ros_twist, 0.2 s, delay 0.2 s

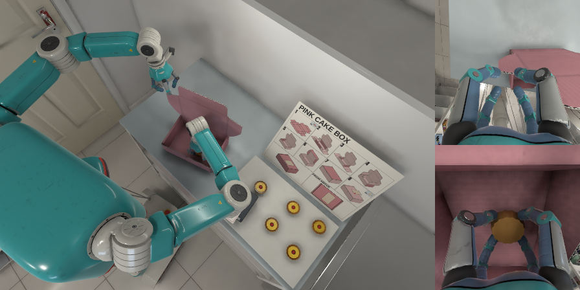R 447 -178 878, 0 0 -100, -76 65 0, 47, tips 0 -30 122, 30 0 122, 0 31 122, -30 0 122. L 533 23 1094, 2 -11 -99, 77 -63 8, 33, tips 0 23 123, 23 0 123, 0 -23 123, -24 0 123. Base. Camera 115 -464 1886, 36 22 -91, 53 -85 0

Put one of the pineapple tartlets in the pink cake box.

right_twist: {linear: {x: -0.002, y: 0.000, z: 0.092}, angular: {x: 0.00, y: 0.00, z: 0.00}}
right_gripper: {position: 0.032}
right_thumb: {thumb_x: 0.000, thumb_y: 0.000, thumb_z: 0.000}
right_index: {index_x: 0.000, index_y: 0.000, index_z: 0.000}
right_middle: {middle_x: 0.000, middle_y: 0.000, middle_z: 0.000}
right_ring: {ring_x: 0.000, ring_y: 0.000, ring_z: 0.000}
left_twist: {linear: {x: 0.000, y: 0.000, z: 0.000}, angular: {x: 0.00, y: 0.00, z: 0.00}}
left_gripper: {position: 0.033}
left_thumb: {thumb_x: 0.000, thumb_y: 0.000, thumb_z: 0.000}
left_index: {index_x: 0.000, index_y: 0.000, index_z: 0.000}
left_middle: {middle_x: 0.000, middle_y: 0.000, middle_z: 0.000}
left_ring: {ring_x: 0.000, ring_y: 0.000, ring_z: 0.000}
cmd_vel: {linear: {x: 0.000, y: 0.000}, angular: {z: 0.00}}
